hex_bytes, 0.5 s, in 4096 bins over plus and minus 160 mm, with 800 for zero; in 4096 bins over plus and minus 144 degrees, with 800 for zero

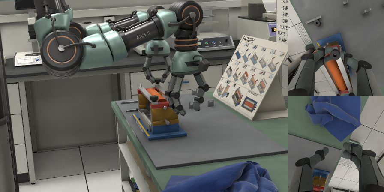R 97 316 1193, 0 100 0, -84 0 -55, 36, tips 0 -27 145, 12 26 147, -12 26 147. L 34 352 1759, -3 100 0, 98 3 -18, 17, tips 0 17 145, 12 -16 146, -12 -18 146. Base. Camera 1332, -1 23 97, 100 5 0

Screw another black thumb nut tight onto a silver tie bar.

800800800800800800B6A8008008008008008008008008007ED7FE85C8037FF9B2FC9800800800800800800800800800800800800
